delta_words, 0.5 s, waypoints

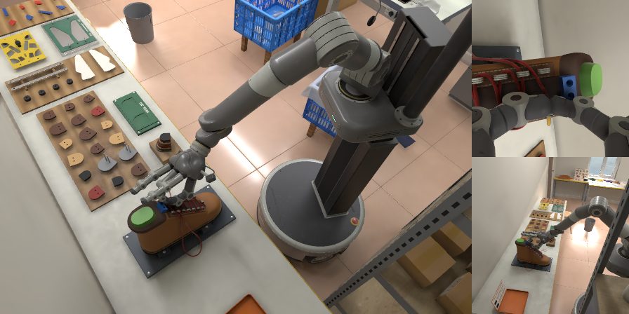R -159 924 465, -50 52 -69, -55 -81 -20, 0, tips 0 -11 158, 30 111 169, 0 8 161, -30 105 171. Base. Camera 1128, 4 82 57, 100 -5 0

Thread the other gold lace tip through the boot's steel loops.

R left 2 up 1 away 1 tipnear 5 cw 3 tipright 3 open 1t500502499i500504497m500495497r500501499
